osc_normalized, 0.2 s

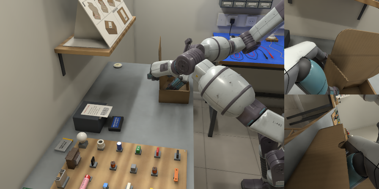R 667 3 823, 66 21 -72, -10 98 20, 12, tips 19 43 152, 29 76 155, 6 76 155. L 694 59 941, -3 -71 -70, -99 -6 10, 37, tips 20 -30 153, 30 -87 154, 6 -87 155. Base. Camera 625 1035 1467, 14 -82 -55, -99 -17 -1

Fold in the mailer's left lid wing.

[0.000, 0.000, 0.000, 0.000, 0.000, 0.000, 0.61, 0.008, -0.009, 0.002, 0.000, 0.000, 0.000, 0.000, 0.000, 0.000, 0.049, -0.062, 0.013, 0.000, 0.000, 0.000, 0.43, 0.002, 0.034, -0.001, 0.000, 0.044, 0.000, 0.006, -0.002, 0.001, 0.000, 0.000, 0.000]
